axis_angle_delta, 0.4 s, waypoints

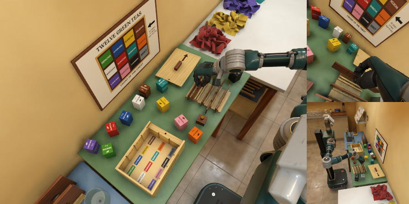R 424 -366 106, 1 0 -100, 100 -1 1, 0, tips 15 39 125, 24 54 126, 7 55 125, -10 41 61, -21 40 55. Base. Camera 220 189 887, 36 -39 -85, -82 -57 -9

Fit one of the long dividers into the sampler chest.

position: 0.8 10.4 2.7; rotation: 0.04 0.84 0.54 0.2; gripper: 0.0; thumb: 0.1 0.6 -0.2; index: -0.1 -0.3 -0.1; middle: 0.0 -0.3 -0.1; ring: 0.0 0.0 0.0; little: 0.0 0.0 0.0
base: 0.0 0.0 0.0
